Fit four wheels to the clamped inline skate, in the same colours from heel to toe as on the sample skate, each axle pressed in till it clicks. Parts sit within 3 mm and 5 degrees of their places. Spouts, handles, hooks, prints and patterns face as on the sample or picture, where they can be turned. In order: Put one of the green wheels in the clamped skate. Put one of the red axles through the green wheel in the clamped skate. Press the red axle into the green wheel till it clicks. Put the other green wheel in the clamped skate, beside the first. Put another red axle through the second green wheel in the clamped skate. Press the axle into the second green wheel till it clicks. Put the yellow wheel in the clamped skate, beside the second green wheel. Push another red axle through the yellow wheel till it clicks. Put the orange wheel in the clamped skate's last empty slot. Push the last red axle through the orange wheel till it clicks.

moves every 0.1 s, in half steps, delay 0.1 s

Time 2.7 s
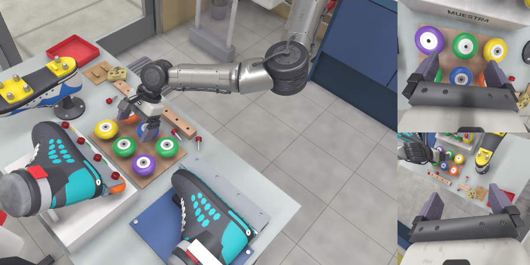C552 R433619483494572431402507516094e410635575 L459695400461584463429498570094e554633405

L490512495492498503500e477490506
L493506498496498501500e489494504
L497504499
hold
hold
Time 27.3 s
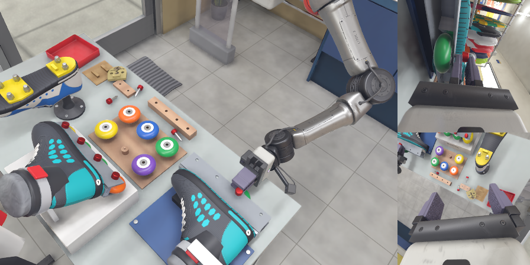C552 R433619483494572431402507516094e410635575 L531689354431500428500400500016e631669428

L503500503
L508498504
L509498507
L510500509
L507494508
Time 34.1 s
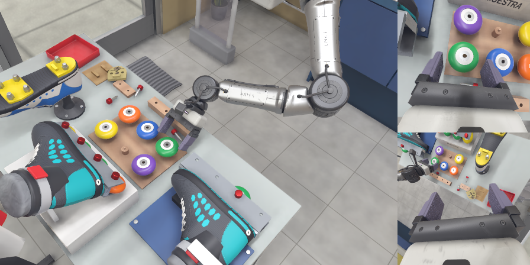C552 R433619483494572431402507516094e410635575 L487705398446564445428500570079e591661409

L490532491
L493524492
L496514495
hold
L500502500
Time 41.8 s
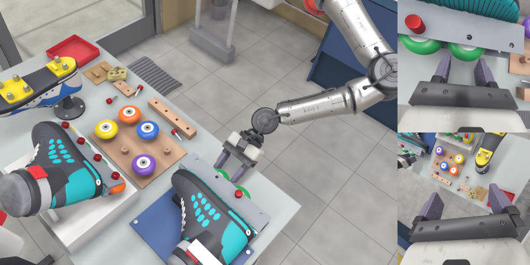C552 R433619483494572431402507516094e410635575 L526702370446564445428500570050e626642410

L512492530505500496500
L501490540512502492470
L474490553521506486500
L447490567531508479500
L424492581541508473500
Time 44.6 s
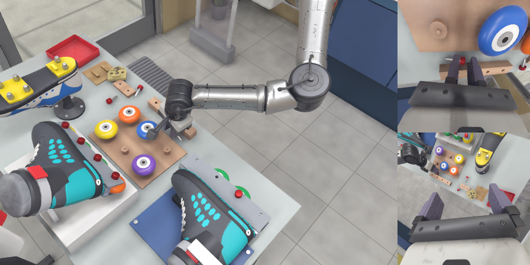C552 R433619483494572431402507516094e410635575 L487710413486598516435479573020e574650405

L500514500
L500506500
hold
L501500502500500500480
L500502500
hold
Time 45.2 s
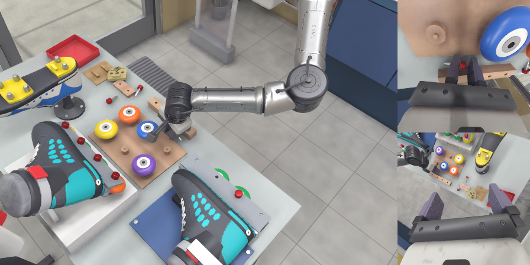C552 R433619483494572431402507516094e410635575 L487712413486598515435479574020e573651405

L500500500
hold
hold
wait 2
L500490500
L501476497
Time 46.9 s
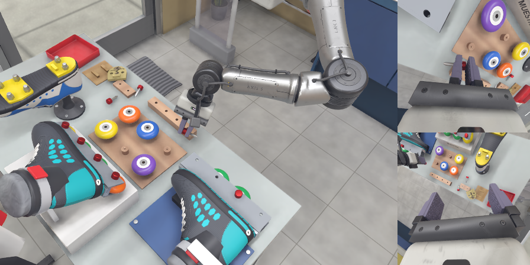C552 R433619483494572431402507516094e410635575 L499689395466588466407474524011e595642401

L535470448476444546500
L537474447476448548500
L539476446476452553500
L537478447477454557500
L537482449479458560500
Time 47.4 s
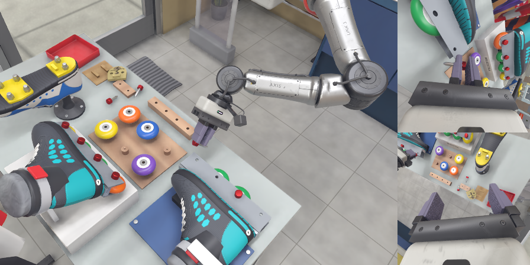C552 R433619483494572431402507516094e410635575 L509682381457558431425435492011e610647406

L537486449477464563500
L540488450478468565500
L541492452479472567500
L537494455480478564500
L531498462482484557500e515524518
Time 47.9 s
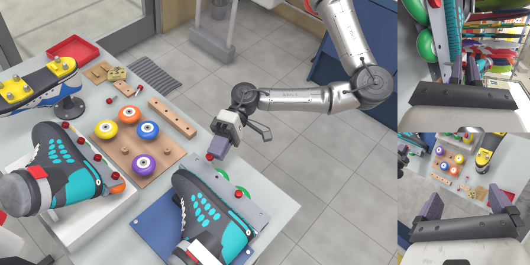C552 R433619483494572431402507516094e410635575 L519680368457517412476403493011e619655412

L522502471485490543500
L515508482491496529500
L507514491497498516500
L503514497
L500510500
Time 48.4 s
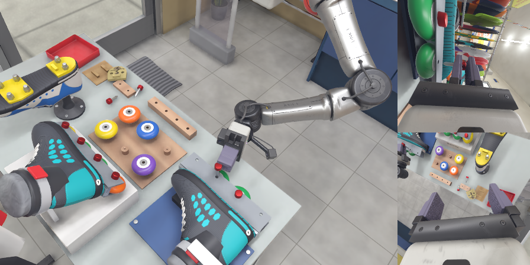C552 R433619483494572431402507516094e410635575 L523682364459500409500400500011e620659414

hold
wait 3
L500502500
L500508500
L500512500
L500512500
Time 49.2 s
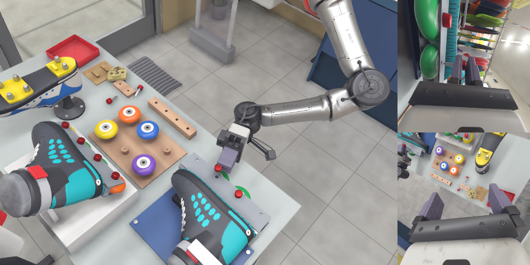C552 R433619483494572431402507516094e410635575 L523684364459501409500400499011e619660415

L500512500
L500512500
L498514501500500500500
L498512501
L498512501
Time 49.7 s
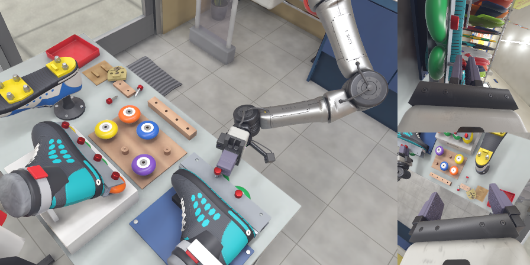C552 R433619483494572431402507516094e410635575 L523687363459500409500400500011e618661415

L500512500
L500510500
hold
hold
hold
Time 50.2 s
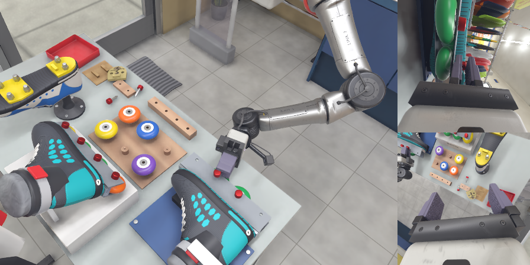C552 R433619483494572431402507516094e410635575 L523689363459500409500400500011e618662416

L498498501500500500510
L498498501500500500505
hold
hold
L503500503
L505500507
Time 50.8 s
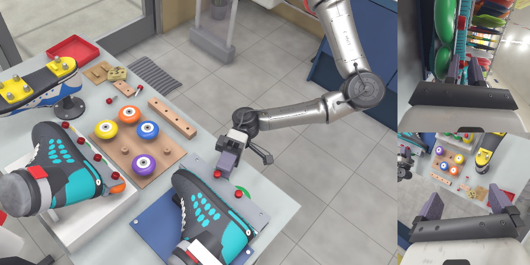C552 R432619483494572431402507516094e410635575 L522689364459500409500400500016e618662416

L506500511
L504500511
L503494509
L502482506
L502472499
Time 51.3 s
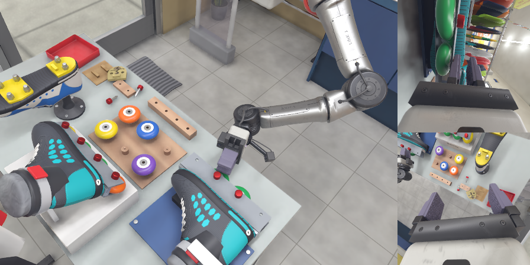C552 R433619483494572431402507516094e410635575 L523687366459500409500400500016e620661416

L501468496
L495474491
L487488481
L481498477
L485500480
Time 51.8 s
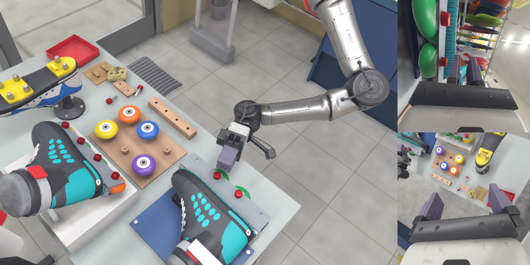C552 R433619483494572431402507516094e410635575 L521682363459500409500400500016e618660415

L491500486
hold
hold
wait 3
L500504500
L500510500e497500497
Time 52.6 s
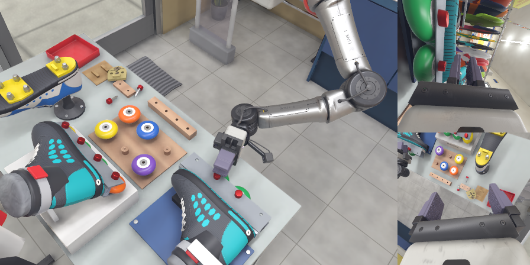C552 R433619483494572431402507516094e410635575 L520682361459500409500400500016e617660414

L498512501e495500498
L500510500
L500512500
L500514500
L500512500
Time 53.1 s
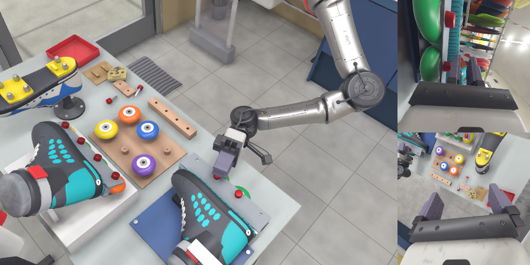C552 R433619483494572431402507516094e410635575 L520685361459500409500400500016e616661414

L500510500
L500512500
L501518502
L501522502
L501524502
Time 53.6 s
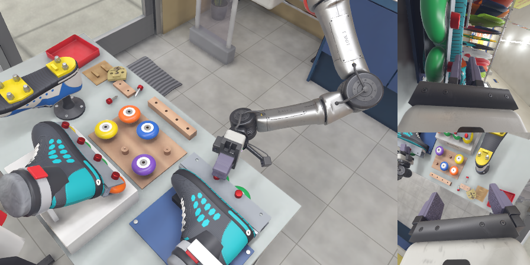C552 R433619483494572431402507516094e410635575 L520687361459499409501400501012e616662415

L501528502
L500532500
L500536500
L501500502501500497500
hold
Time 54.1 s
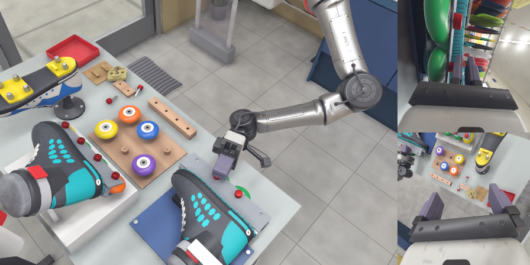C552 R433619483494572431402507516094e410635575 L520687361459498409502400502010e616662415

hold
hold
hold
L498506501502500499500
L501504504
L503496509503500497500
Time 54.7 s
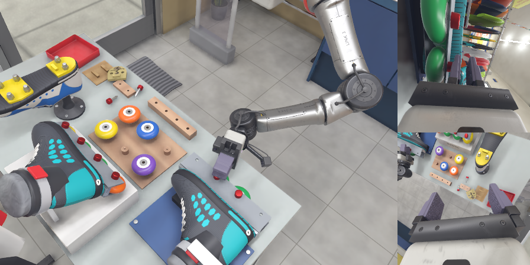C552 R433619483494572431402507516094e410635575 L520686361459499409501400501015e616662415

L505486521502500495500
L505470532502500493500
L489464536501502485540
L461466539502506468540
L431472545503510453540
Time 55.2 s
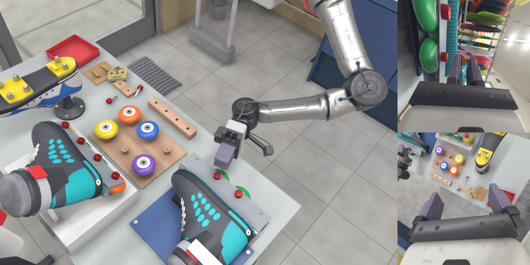C552 R433619483494572431402507516094e410635575 L519681368458504409491400499016e617659414

L404476554504516437540e424490471
L392482561503522429540e404484468
L387488564504528425540e390482470
L388500566502532425540e384482477
L388510566502536427500e380478484
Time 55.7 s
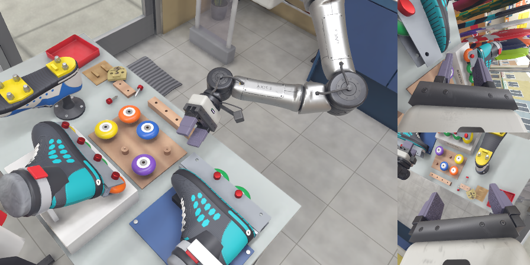C552 R433619483494572431402507516094e410635575 L493676383454534418436423504052e592656406

L389520566504540431500e379474493
L389530566502544434500
L390540568504550437500
L391550569504554439500
L394554566504554446500
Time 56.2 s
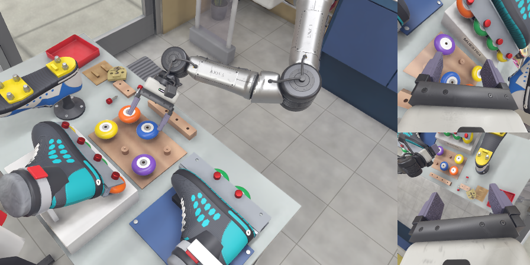C552 R433619483494572431402507516094e410635575 L463683401455564438411472535079e560649408

L403558561505552454500
L420554551504546463500
L444548534504534475500
L466538518504522486500
L484528503
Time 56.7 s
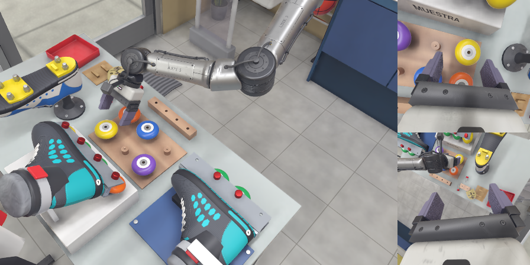C552 R432619483493572431402506516094e410635575 L442697414460581458427499568079e539648417

L495518498
L499508498500500500500
L500502500
hold
hold
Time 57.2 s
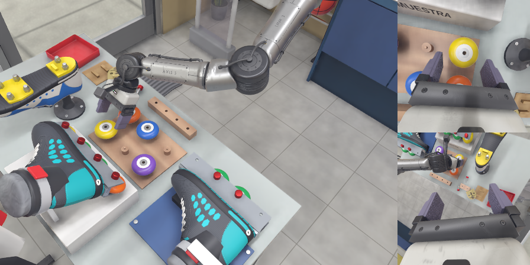C552 R433619483494572431402507516094e410635575 L441700414460582459428500570079e538649418

hold
L497506499
L497512497
L494522496
L494530494
L493536492
